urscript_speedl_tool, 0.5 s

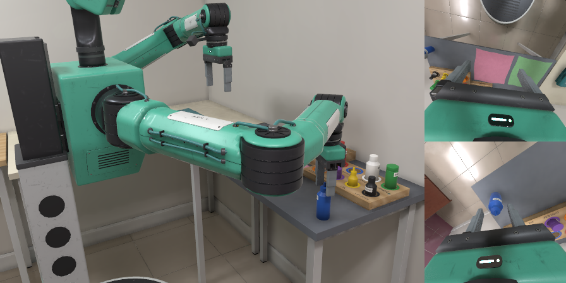R 275 452 896, 1 100 -1, -13 1 99, 56. L 9 229 1189, 0 100 0, -46 0 89, 110. Base. Camera 546, -1 33 94, 100 5 0

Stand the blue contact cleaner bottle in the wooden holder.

speedl(in_tool([0.002, -0.001, 0.070, 0.00, 0.00, 0.00]), a=5) # right
rq_move(125) # right
speedl(in_tool([0.000, 0.000, 0.000, 0.00, 0.00, 0.00]), a=5) # left
rq_move(0) # left
set_base([0.000, 0.000, 0.000])
